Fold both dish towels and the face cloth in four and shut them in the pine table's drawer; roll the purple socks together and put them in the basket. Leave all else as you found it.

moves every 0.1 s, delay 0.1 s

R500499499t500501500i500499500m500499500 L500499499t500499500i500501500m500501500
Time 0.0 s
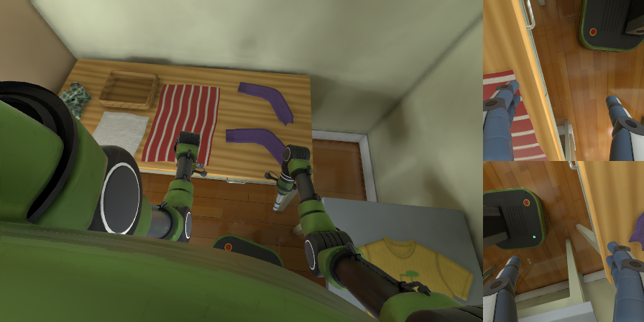C565 R541733321500600500535500594126t500425646i512574647m488574647e553648256 L443738338500600500465500406126t500575645i512426647m488426647e451653273 E521565

R500496499502500499500t500509500i500491500m500491500 L500496499502500499500t500491500i500509500m500509500
R500491498505500498500t500512500i500488500m500488500 L500490499505500498500t500488500i500512500m500512500
R501484498509500497500t500511499i500489499m500489499 L500482500509499497500t500489500i500511500m500511500
R502479499512500495500t500510499i500490499m500490499 L500474501513496497500t500489500i500511500m500511500
R504479501515501493500t500511500i500489500m500489500 L500467506516492497500t500489500i500511500m500511500
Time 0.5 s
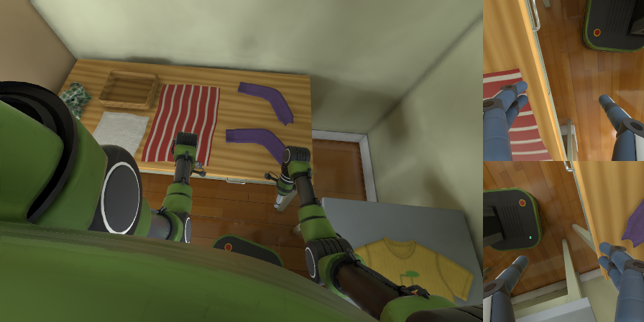C565 R541729321502600506535493593105t500438646i512560647m488560647e553650252 L443734338502600507465507406106t500562646i512439647m488439647e452653269 E521565

R506483504516502491500t500512500i500488500m500488500 L501465511519487498500t500489500i500511500m500511500
R509491507516503491500t500512500i500488500m500488500 L501466518519482498500t500489500i500511500m500511500
R512500510515504491500t500512500i500488500m500488500 L501471523517477499500t500489500i500511500m500511500
R514507512513504492500t500512500i500488500m500488500 L501473525516474498500t500489500i500511500m500511500
R514509513512504492500t500507500i500495500m500495500 L502474525514472498500t500489500i500512500m500512500
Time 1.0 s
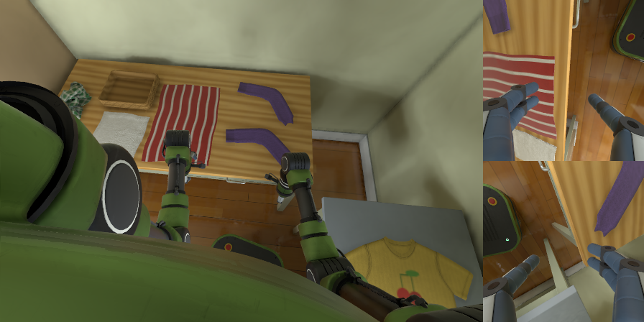C565 R545725325515595528536468588069t500456645i512542647m488542647e553652241 L443720346500595533489532406072t500545646i512456647m488456647e452653259 E521565

R514509513512503492500t500521496i500484498m500484498 L502474522514472497500t500489500i500511500m500511500
R513508512513503492500t500505500i500496500m500496500 L502473520513471496500t500488498i500509499m500509499
R513507511513503492500t500518496i500485498m500485498 L502472516512471494500t500497500i500503500m500503500
R513505511513502493500t500492502i500505501m500505501 L503471514511471493500t500489497i500509498m500509498
R513503512513501493500 L504471511509472491500t500501500i500501500m500501500
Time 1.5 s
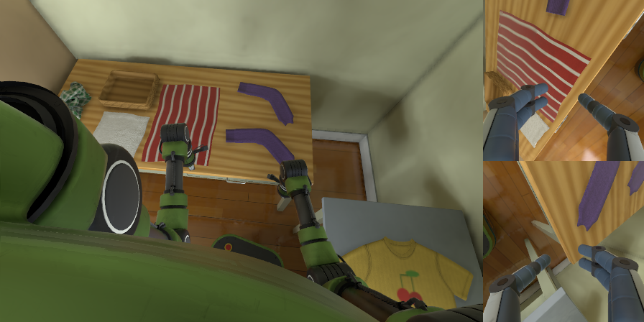C565 R551729331528586544536449578036t500475643i512528646m488528646e553653237 L444709356487587548530549418045t500531645i512469647m488469647e452653258 E521565

R512503512513501493500i500508501m500508501 L505471510508472490500i500499500m500499500
R511502511513501493500t500495500 L506471508507472489500
R510501511513500493500 L507472505507472488500t500502501
R510499511513500494500 L509472503506472487500
R509498511514499494500 L510472500504472486500
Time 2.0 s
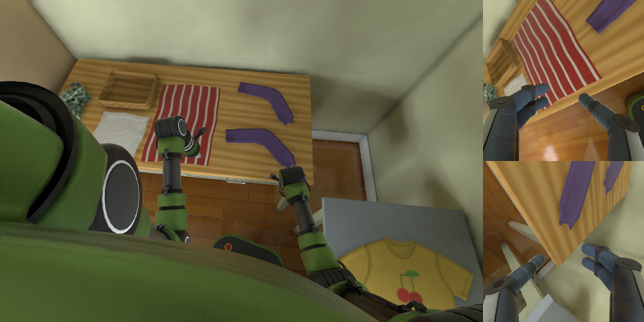C565 R556729337537572558530431566056t500463645i512536647m488536647e554653234 L446697360479584550567550445045t500532645i512469646m488469646e452653257 E521565

R508497510514498494500 L512471499503473485500
R506497510514498494500 L514471497502474483500
R505496510513497495500 L516471495501474482500
R503494510513497495500 L518471493499475481500
R502493509514496495500 L520471491498476480500
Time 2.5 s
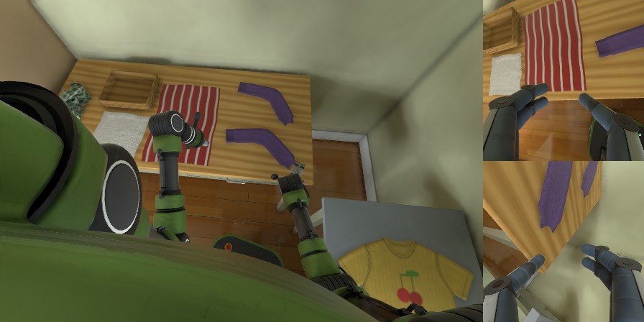C565 R559728343540556573522417552056t500463645i512536647m488536647e554653231 L452684359480587544593531480045t500532646i512469646m488469646e452653255 E521565

R500493508514496496500 L522470490497477479500
R499493507514495496500 L524470488495478478500
R498492507513495496500 L526469486494479477500
R497492506512494497500 L526470485493481478500
R496493505511495497500 L525472486493484480500
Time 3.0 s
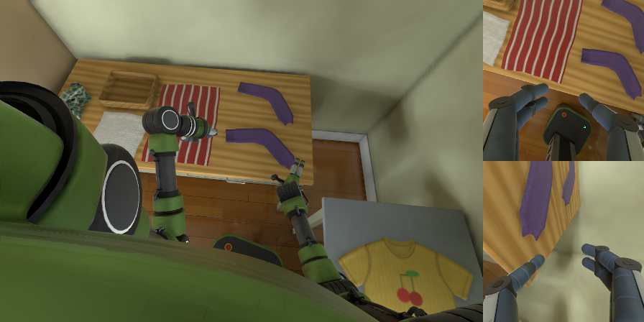C565 R559725347538537585514407535056t500463645i512536647m488536647e555653228 L462672355496594534599500512045t500532646i512469646m488469646e452653255 E521565

R496494503509496498500 L520477488494488484500
R497495502507497498500 L515483491496491488500
R498497501 L509490494498494493500
R499498500
R499499500501499500500
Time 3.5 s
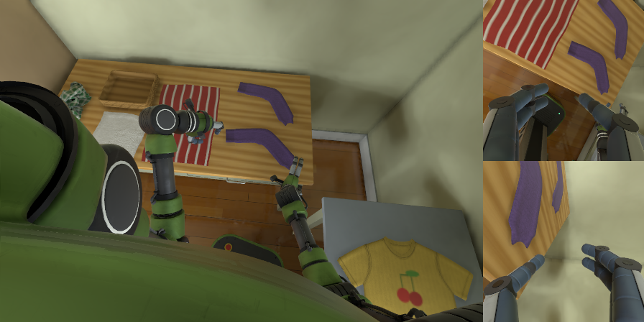C565 R558722349535527590509404525056t500463645i512536647m488536647e555653226 L470664351510595528594482528045t500532646i512469646m488469646e452652254 E521565

L500499499
hold
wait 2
R500499498
L500499498
R501499498
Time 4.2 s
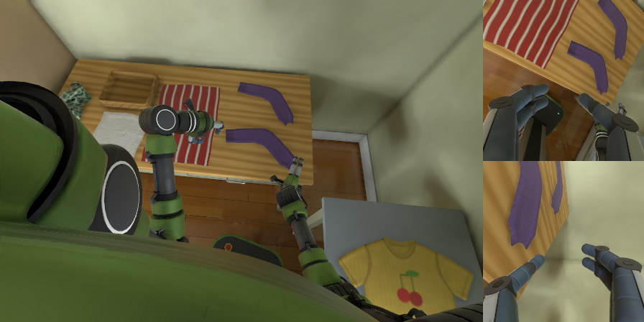C565 R557722349534527590509404525056t500463645i512536647m488536647e555653226 L470663351510595528594482529045t500532646i512469646m488469646e452652253 E521565

L500499498
hold
R500499499
hold
B499501501
B493505507
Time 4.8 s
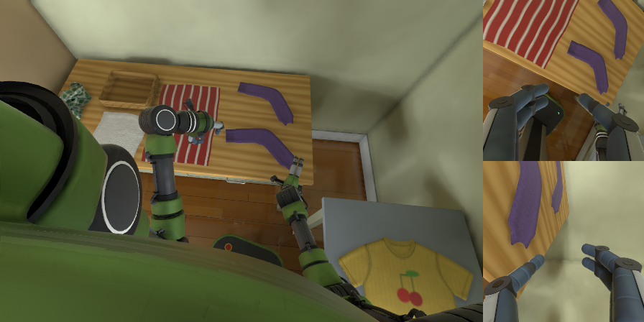C565 R558722348534527590509404525056t500463645i512536647m488536647e555653226 L470663351510595528594482529045t500532646i512469646m488469646e452652253 E521565

B481512519
L497499497500500499500 B468521531
B458527541
B451531547
B449532550
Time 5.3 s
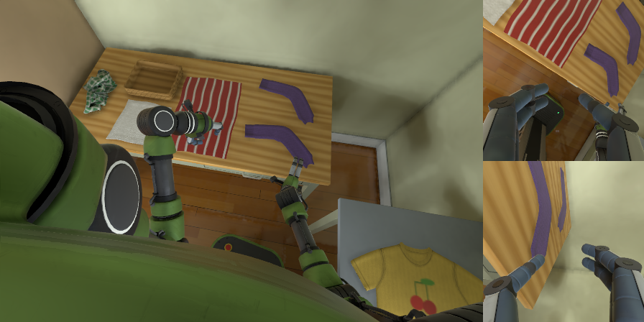C565 R556722347534527590510404525056t500463645i512536647m488536647e556653225 L469663349510595528594482529045t500532646i512469646m488469646e454652254 E521565

B450532548
B456528543
B465522535
B476515524
B489507512
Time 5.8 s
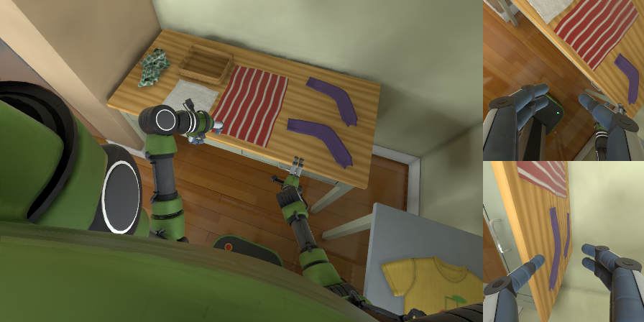C565 R559722349534526590509403525056t500463645i512536647m488536647e559653227 L471663351511595528594481528045t500532646i512469646m488469646e456653256 E521565

hold
hold
hold
hold
hold
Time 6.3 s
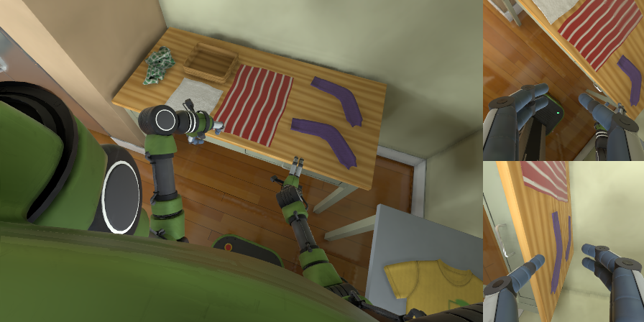C565 R557723348534527590510404525056t500463645i512536647m488536647e554653225 L470663350510596528594482529045t500532646i512469646m488469646e451652252 E521565

hold
hold
hold
hold
R501501499 L501500499
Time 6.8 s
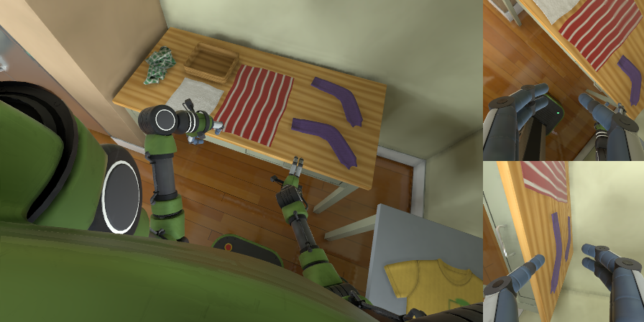C565 R558722349534526590509404525056t500463645i512536647m488536647e555653226 L470663351511595528594481529045t500532646i512469646m488469646e453652253 E521565

R500503499e500504500 L500503498e500504499
R499508498e500509500 L499508498e500509500
R499514498e500516500 L499515498e500516500
R500521499e500521500 L500521499e500521500
R500527499e500525502 L500527499e500524499
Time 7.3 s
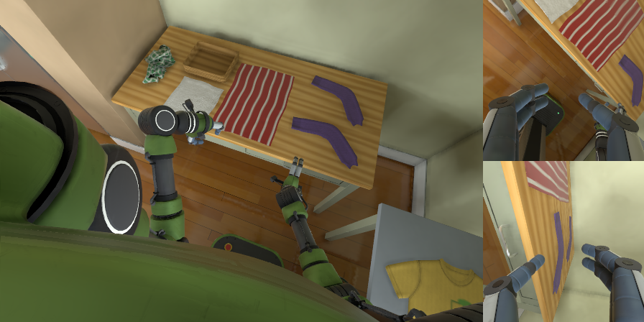C565 R558722348534527590509404525056t500463645i512536647m488536647e555652226 L470664350511595528594481529045t500532646i512469646m488469646e453651253 E521565

R500530500e499526503 L500530499e500526498
R500530499e500526502 L500530499e500526498
R500527499e500526501 L500528499e500526499
R500526499e500526500 L500526499e500526500
R500526499e500526500 L500525498e500526500
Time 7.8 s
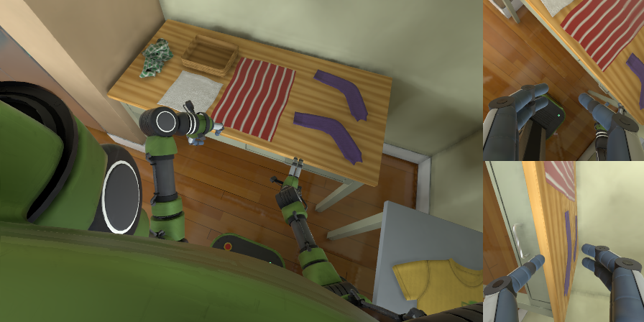C565 R557724348534526590509404525056t500463645i512536647m488536647e555652226 L470665350511595528594481529045t500532646i512469646m488469646e453651252 E521565

R500525499e500526500 L500524499e500526501
R500525499e500526500 L500525499e500526500
R500524499e500526499 L500524499e500526501
R500525499e500526499 L500525498e500526500
R500525499e500526500 L500525498e500526500
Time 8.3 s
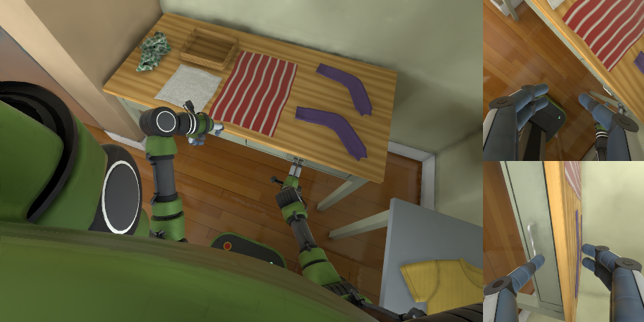C565 R558724348534527590509404525056t500463645i512536647m488536647e555652227 L470665350511595528594481529045t500532646i512469646m488469646e453651252 E521565

R500526499e500526500 L500526499e500526500
R500526499e500526500 L500526499e500526500
R500525499e500526500 L500525499e500526500
R500524499e500526499 L500524499e500526500
R500524499e500526499 L500524499e500526501
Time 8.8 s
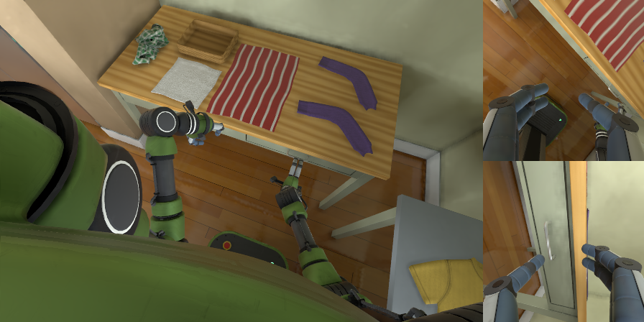C565 R558724348534527590509404525056t500463645i512536647m488536647e555652227 L470665350511595528594481529045t500532646i512469646m488469646e453651252 E521565

R500525499e500526500 L500525499e500526500
R500525499e500526500 L500525499e500526500
R500524499e500526500 L500524499e500526500
R500521500e500526499 L500522499e500526502
R500517499e501525497 L500517499e500525503
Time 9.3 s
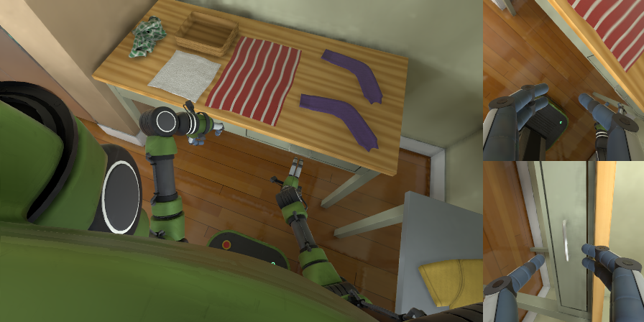C565 R558724348534527590509404525056t500463645i512536647m488536647e555652226 L470665350511595528594481529045t500532646i512469646m488469646e453651252 E521565

R500511499e500518498 L500511499e500518503
R500506499 L500505499
hold
hold
hold
R502499506
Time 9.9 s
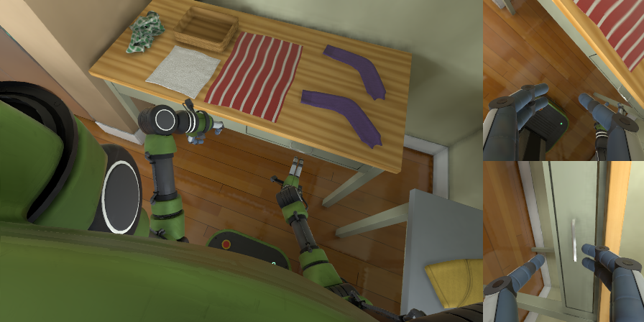C565 R558722348534527590509404525056t500463645i512536647m488536647e555653226 L470663350511595528594481529045t500532646i512469646m488469646e452652253 E521565

R504499514
R508499525500501500500
R511500533
R513499536
R512499533
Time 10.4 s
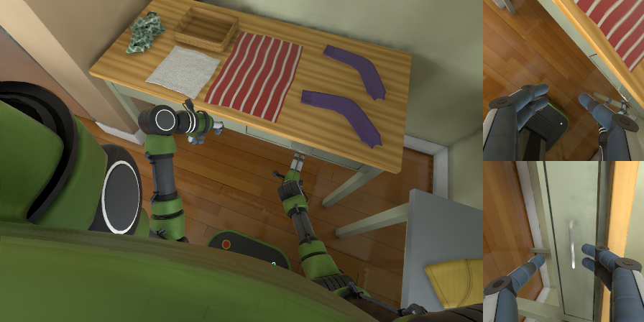C565 R560722356534526590509404525056t500463645i512536647m488536647e554653233 L470663350511595528594481529045t500532646i512469646m488469646e452652253 E521565

R509499524
R506499516
hold
R502499503
hold
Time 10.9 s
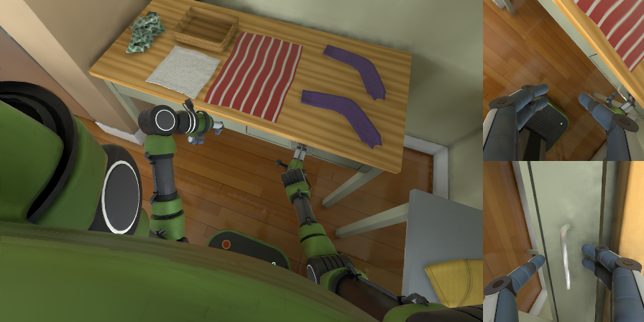C565 R564722366535526590509404525056t500463645i512536647m488536647e553652243 L470663350511595528594481529045t500532646i512469646m488469646e452652253 E521565

hold
hold
Rt500505500i500495500m500495500
hold
Rt500505500i500495500m500495500
Rt500505500i500495500m500495500
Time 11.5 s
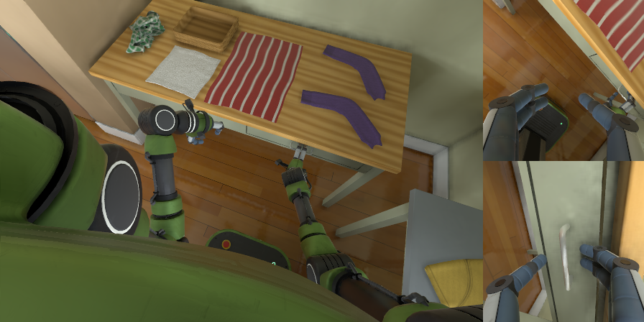C565 R564722366535527590509404525048t500467645i512532647m488532647e553652243 L470663350511595528594481529045t500532646i512469646m488469646e452652253 E521565

Rt500505500i500495500m500495500
Rt500505500i500495500m500495500
Rt500505500i500495500m500495500
Rt500505500i500495500m500495500
Rt500505500i500495500m500495500
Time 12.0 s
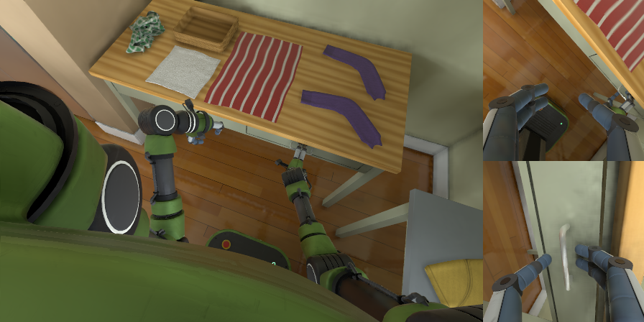C565 R564722366535527590509404525034t500474645i512525647m488525647e553652243 L470663350511595528594481529045t500532646i512469646m488469646e452652253 E521565

Rt500505500i500495500m500495500
Rt500505500i500495500m500495500
Rt500505500i500495500m500495500
Rt500505500i500495500m500495500
Rt500505500i500495500m500495500
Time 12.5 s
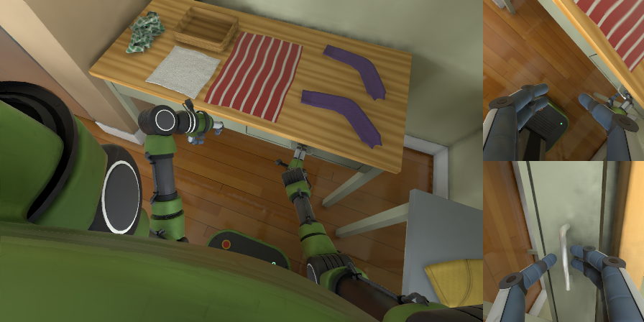C565 R564722366535527590509404525019t500482645i512517647m488517647e553652243 L470663350511595528594481529045t500532646i512469646m488469646e452652253 E521565

Rt500505500i500495500m500495500
Rt500505500i500495500m500495500
Rt500505500i500495500m500495500
Rt500505500i500495500m500495500
Rt500505500i500494500m500494500
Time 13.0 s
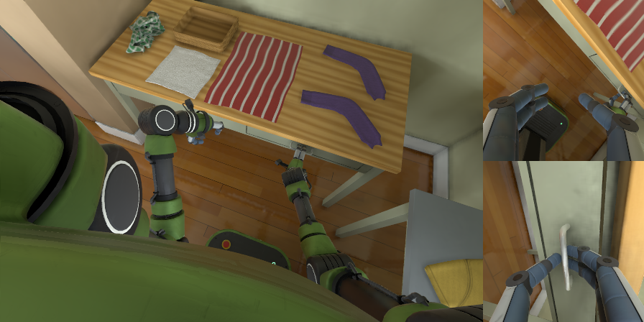C565 R564722366535527590509404525004t500489645i512510647m488510647e553652243 L470663350511595528594481529045t500532646i512469646m488469646e452652253 E521565

Rt500505500i500494500m500494500
Rt500510495i500492496m500492496
Rt500523486i500481490m500481490
Rt500533475i500472482m500472482
Rt500534473i500471481m500471481
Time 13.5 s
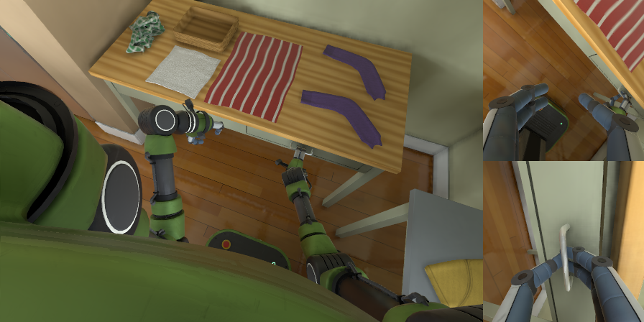C565 R564722366535527590510404525000t500497643i512502645m488503645e553652243 L470663350511595528594481529045t500532646i512469646m488469646e452652253 E521565

Rt500531475
Rt500529477i500475483m500475483
R498497495t500529477
R497497494i500477484
R496497490
R495497487
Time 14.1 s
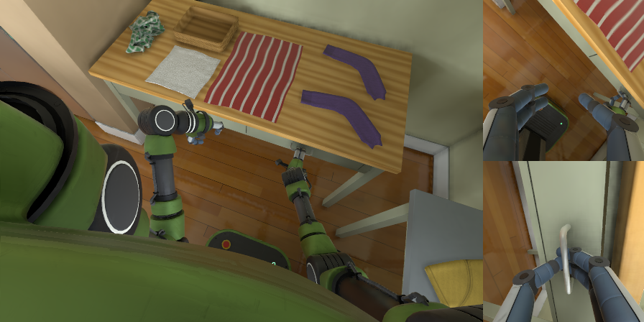C565 R564722366535527590509404525000t500501641i512498643m488499643e553652243 L470663350511595528594481529045t500532646i512469646m488469646e452652252 E521565

R492497480
R489497471
R484497462i500482488m500482488
R481496453t500524481
R478497446
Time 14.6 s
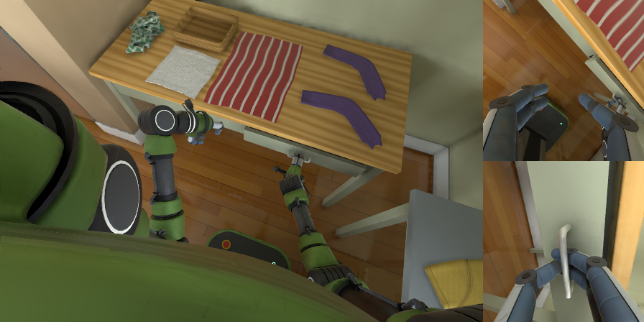C565 R560723357535527590510404525000t500505639i512492639m488492639e554653234 L470663350511595528594481529045t500532646i512469646m488469646e452652252 E521565

R476497442t500524480
R475497440
R475497439
R475497438
R475497438
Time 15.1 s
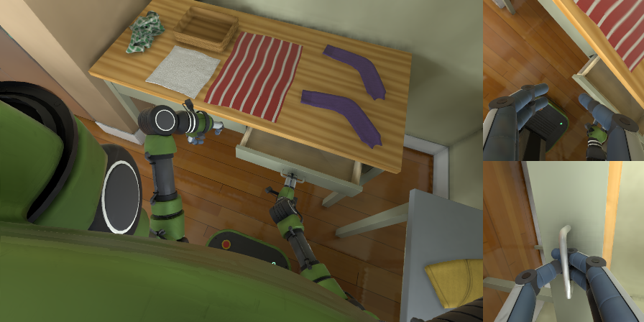C565 R551723334535527590509404525000t500506639i512492640m488492640e559652215 L470663350511595528594481529045t500532646i512469646m488469646e452652253 E521565

R475497438
R475497439
R477497442
R479497447
R483497457
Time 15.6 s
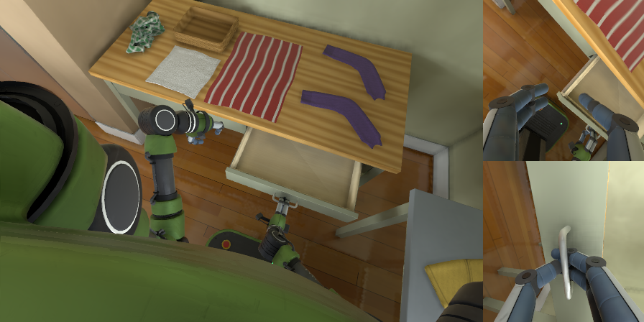C565 R541723308535527590509404525000t500506639i512492640m488492640e574649206 L470663350511595528594481529045t500532646i512469646m488469646e452652253 E521565

R487498468
R491498480
hold
hold
hold
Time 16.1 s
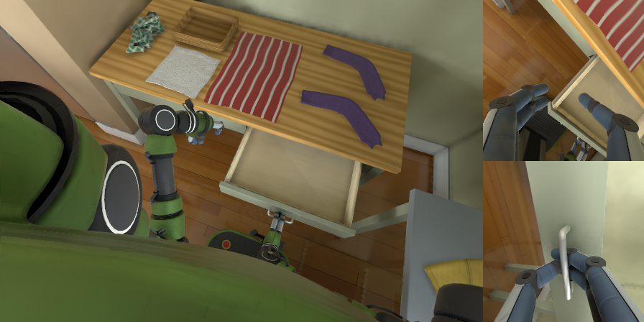C565 R536723295535526590509403524000t500506639i512491639m488492640e582648210 L470663350511595528594481529045t500532646i512469646m488469646e452652253 E521565

hold
R498498497t500513491i500492495m500492495
R498498496t500499500i500499500m500499500
R498498495t500499500i500501500m500501500
R498498495t500499499i500502499m500502499
R497498493t500489502i500514502m500514502
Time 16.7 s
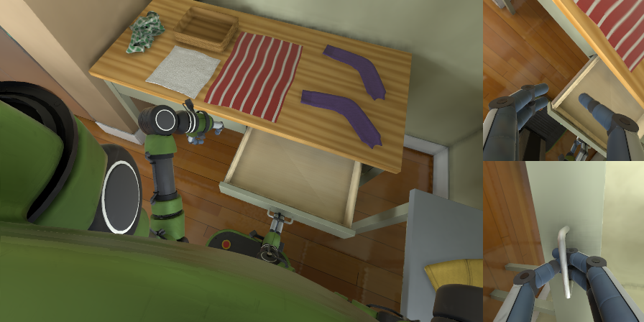C565 R536722294534526590509403524000t500502640i512493641m488493641e582648211 L470663350511595528594481529045t500532646i512469646m488469646e452652253 E521565

R496496490t500477504i500525505m500525505
R495490486t500468505i500533506m500529506
R494481484t500466506i500534507m500530507
R496472486t500480503m500522504
R498466493500501501500t500493501m500512501 L500500500
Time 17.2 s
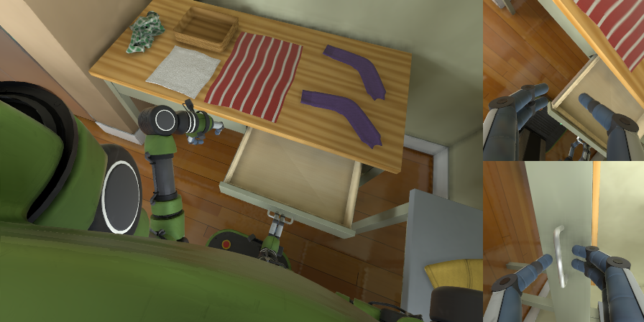C565 R534718290534526590510404525035t500471645i512525646m488522646e586647213 L470663350511595528594481529045t500532646i512469646m488469646e453652253 E521565

R503462499500502504500 L504500503
R506462505499503508500 L507501505499499500500
R513465512499504514500t500503500 L513501508498498500500
R518470517499506519500 L518502511498498500500
R523475522499508524500 L523503514498497500500
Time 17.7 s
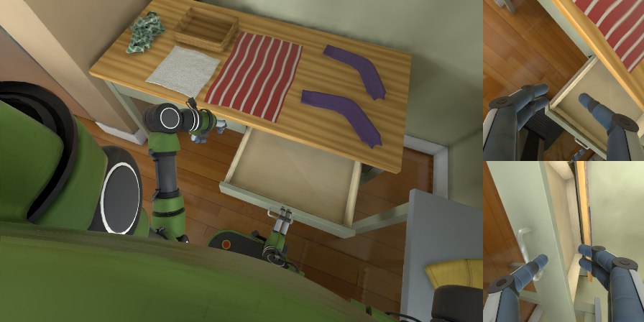C565 R536703291534532588522406526046t500468645i512530646m488531646e592644207 L473664353510596527594482530045t500532646i512469646m488469646e452653255 E521565

R526477525498510527500 L526503516497497500500
R528479526498512529500 L528503517497496499500
R528479527499514529500 L528503517497496499500
R528479528499515529500 L528503517497497499500
R528480529498515528500 L528503518497497500500
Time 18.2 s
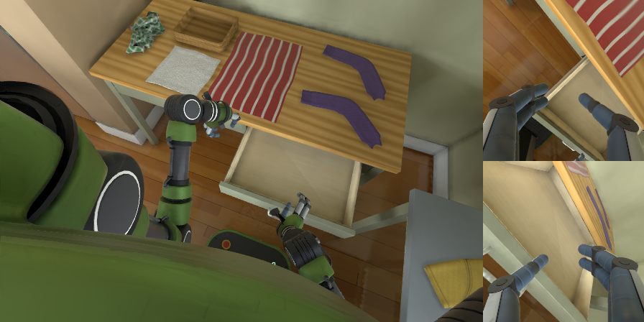C565 R547694302532549581561424522045t500468645i512530646m488531646e577640184 L484665360509597523592483536045t500532646i512469646m488469646e451653264 E521565

R529481529498516528500 L528503518497497500500
R529482528497517527500 L528504518497496500500
R529482528497518527500 L528504518497496500500
R528484527496519526500 L528503518497496500500
R528485527496520525500 L529503518497497500500
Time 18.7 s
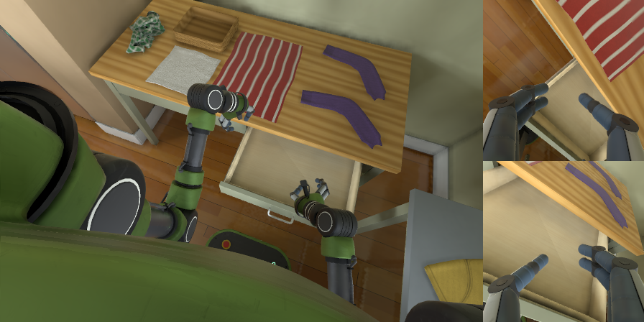C565 R560687314527565571590457505045t500468645i512530646m488531646e552645188 L497667368508598518590485541045t500532646i512469646m488469646e454653275 E521565

R528486527495521524500 L528503517497497500500
R528486527495522523500 L528503517497497499500
R528487527495522523500 L528503517497496499500
R528489527494523522500 L528503517497496500500
R528489527494524521500 L528503517497496500500
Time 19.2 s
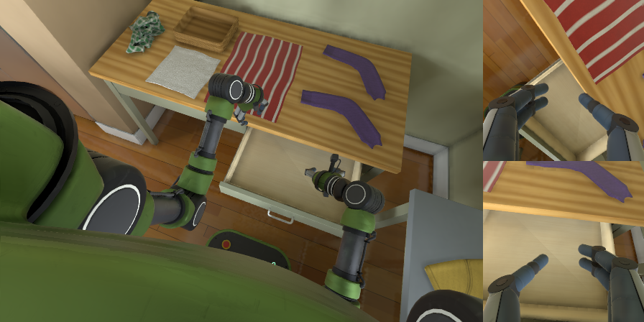C565 R572681326522579557597491476045t500468645i512530646m488531646e549651208 L509669375507599513588487547045t500532646i512469646m488469646e459651285 E521565

R528490527494525520500 L528503517497496500500
R528491527494525519500 L528503517497497500500
R528491527493526518500 L528503517498497500500
R527492527492526517500 L528503517498497500500
R527493527492527515500 L528503517497496500500
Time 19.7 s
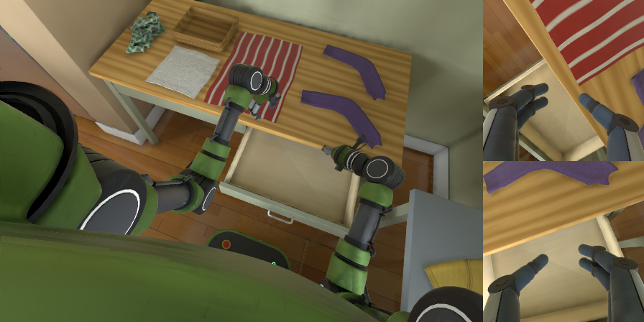C565 R584678338515590541580513442045t500468645i512530646m488531646e555653226 L521671383506599509585490552045t500532646i512469646m488469646e466647295 E521565

R527494527492527515500 L528502518497496500500
R528495527491528514500 L528502517497496500500
R528495528491528513500 L528503517497496500500
R528496528491529511500 L527503517497496501500
R527496527490529510500 L528503517497497501500
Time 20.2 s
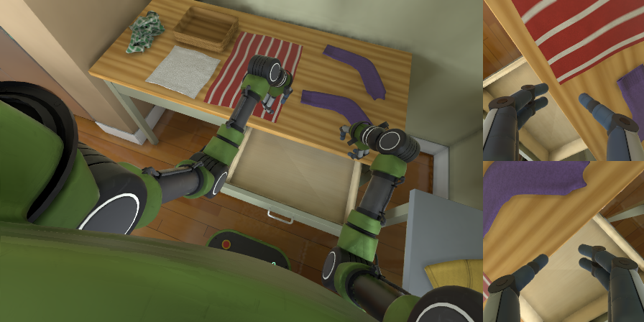C565 R596676349508597524546517413045t500468645i512530646m488531646e563651244 L533673391505600504582494557045t500532646i512469646m488469646e474642305 E521565

R527497527490529509500 L527503517498497501500
R527497527490529508500 L527503517498497500500
R525497525490526507500 L525502516498497500500
R521497522491523505500 L522501514498497500500
R516497516493518503500 L516501510
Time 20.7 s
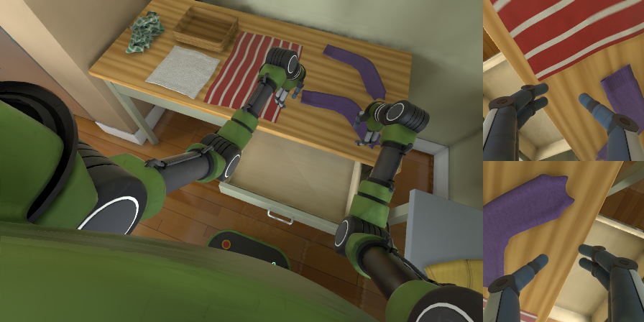C565 R607676361501600506505506400045t500468645i512530646m488531646e571644262 L545675398503600500579497561045t500532646i512469646m488469646e482633314 E521565

R510498510495513502500 L511501506499498500500
R505498505
L502499501
hold
hold
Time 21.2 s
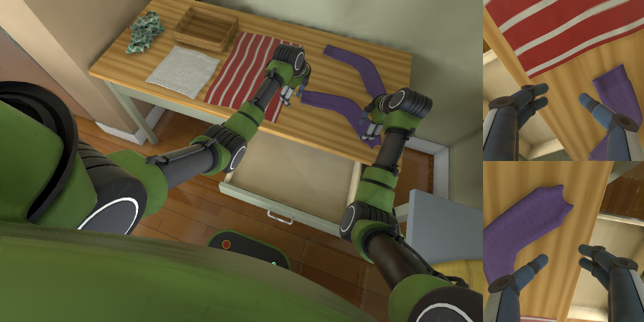C565 R611675364499600500490500401045t500468645i512530646m488531646e575640270 L549675401503600499578498563045t500532646i512469646m488469646e486629318 E521565

L499499499
hold
hold
hold
L498499499
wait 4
B505504502
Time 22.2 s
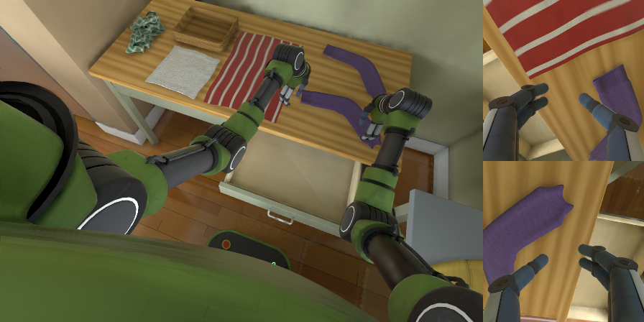C565 R611675364499600500490500400045t500468645i512530646m488531646e575640270 L549675401503600499578498563045t500532646i512469646m488469646e486629318 E521565

B513512506
R498500501 B522521511
B530528515
B537535519
B543540522
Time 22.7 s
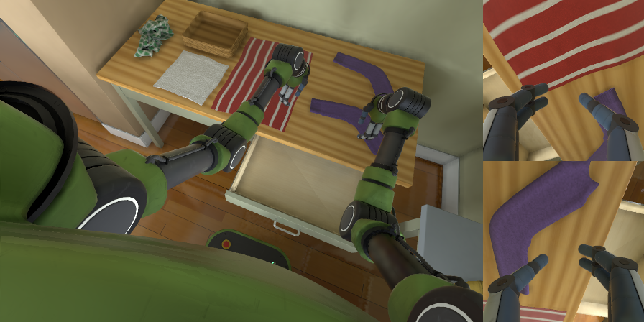C565 R611675365499600500490500400045t500468645i512530646m488531646e575640269 L548675402503600499578498563045t500532646i512469646m488469646e487629317 E521565

B547543524
B548545524
B548545524
B546544524
B543541522
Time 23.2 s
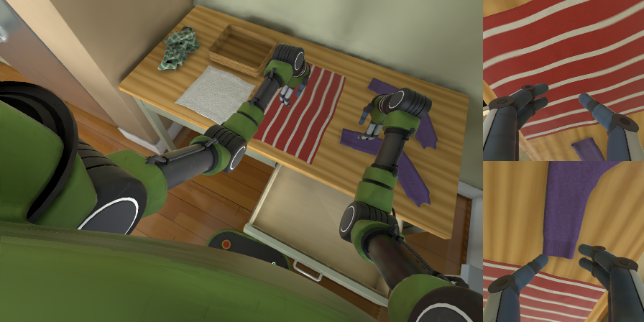C565 R611675364499600500490500400045t500468645i512530646m488531646e576640266 L549675400503600499578498563045t500532646i512469646m488469646e488629315 E521565

B538536519
B532529516
B524522513
B515514508
hold
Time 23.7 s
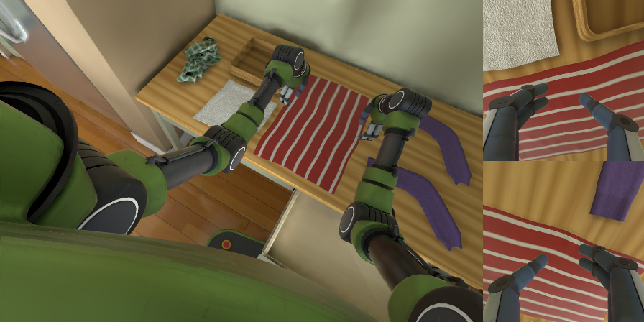C565 R611675363499600500490500400045t500468645i512530646m488531646e576640267 L549675400503600498578498563045t500532646i512469646m488469646e487629315 E521565

hold
hold
hold
hold
hold
